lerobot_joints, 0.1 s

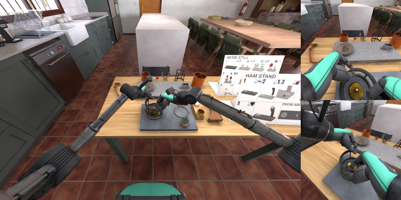R joints 52 46 -59 106 61 -48 46, 506 -40 850, -18 49 -85, 96 26 -5, 0, tips 17 35 124, 16 54 125, 6 45 63, -10 43 56, -22 42 51. L joints 40 17 -39 93 20 -62 69, 600 -7 853, 11 -58 -81, -97 -25 4, 0, tips 15 -38 124, 16 -56 125, 7 -45 63, -10 -43 56, -22 -42 51. Torso joints 239. Base. Head 0 38. Camera 143 0 1292, 70 0 -71, 0 -100 0
{"right_j1.pos": 52.3, "right_j2.pos": 46.1, "right_j3.pos": -59.5, "right_j4.pos": 105.8, "right_j5.pos": 61.3, "right_j6.pos": -48.3, "right_j7.pos": 46.3, "right_grip.pos": 0, "right_thumb_x.pos": 16.7, "right_thumb_y.pos": 34.8, "right_thumb_z.pos": 124.0, "right_index_x.pos": 16.4, "right_index_y.pos": 53.5, "right_index_z.pos": 125.0, "right_middle_x.pos": 6.4, "right_middle_y.pos": 44.8, "right_middle_z.pos": 62.6, "right_ring_x.pos": -10.0, "right_ring_y.pos": 42.9, "right_ring_z.pos": 55.8, "right_little_x.pos": -21.8, "right_little_y.pos": 41.9, "right_little_z.pos": 50.7, "left_j1.pos": 40.0, "left_j2.pos": 16.5, "left_j3.pos": -39.0, "left_j4.pos": 93.2, "left_j5.pos": 20.3, "left_j6.pos": -62.1, "left_j7.pos": 69.4, "left_grip.pos": 0, "left_thumb_x.pos": 15.0, "left_thumb_y.pos": -37.9, "left_thumb_z.pos": 124.4, "left_index_x.pos": 16.0, "left_index_y.pos": -56.5, "left_index_z.pos": 125.1, "left_middle_x.pos": 6.7, "left_middle_y.pos": -45.0, "left_middle_z.pos": 62.6, "left_ring_x.pos": -10.2, "left_ring_y.pos": -42.7, "left_ring_z.pos": 56.1, "left_little_x.pos": -21.8, "left_little_y.pos": -41.6, "left_little_z.pos": 51.1, "t1.pos": 238.7, "forward.pos": 0.0, "left.pos": 0.0, "turn_left.pos": 0.0, "pan.pos": -0.1, "tilt.pos": 38.0}

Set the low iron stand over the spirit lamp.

{"right_j1.pos": 52.1, "right_j2.pos": 45.7, "right_j3.pos": -59.8, "right_j4.pos": 105.2, "right_j5.pos": 61.1, "right_j6.pos": -48.5, "right_j7.pos": 46.2, "right_grip.pos": 0, "right_thumb_x.pos": 19.9, "right_thumb_y.pos": 51.6, "right_thumb_z.pos": 118.0, "right_index_x.pos": 19.5, "right_index_y.pos": 37.7, "right_index_z.pos": 118.6, "right_middle_x.pos": 6.4, "right_middle_y.pos": 44.8, "right_middle_z.pos": 62.5, "right_ring_x.pos": -10.1, "right_ring_y.pos": 43.2, "right_ring_z.pos": 55.7, "right_little_x.pos": -21.4, "right_little_y.pos": 41.9, "right_little_z.pos": 50.6, "left_j1.pos": 39.4, "left_j2.pos": 16.5, "left_j3.pos": -38.9, "left_j4.pos": 92.5, "left_j5.pos": 20.6, "left_j6.pos": -61.2, "left_j7.pos": 69.2, "left_grip.pos": 0, "left_thumb_x.pos": 18.3, "left_thumb_y.pos": -55.2, "left_thumb_z.pos": 118.1, "left_index_x.pos": 18.8, "left_index_y.pos": -40.4, "left_index_z.pos": 118.6, "left_middle_x.pos": 6.6, "left_middle_y.pos": -45.0, "left_middle_z.pos": 62.6, "left_ring_x.pos": -10.5, "left_ring_y.pos": -42.2, "left_ring_z.pos": 55.9, "left_little_x.pos": -21.1, "left_little_y.pos": -40.7, "left_little_z.pos": 51.9, "t1.pos": 238.9, "forward.pos": 0.2, "left.pos": 0.1, "turn_left.pos": 0.0, "pan.pos": -0.1, "tilt.pos": 38.0}
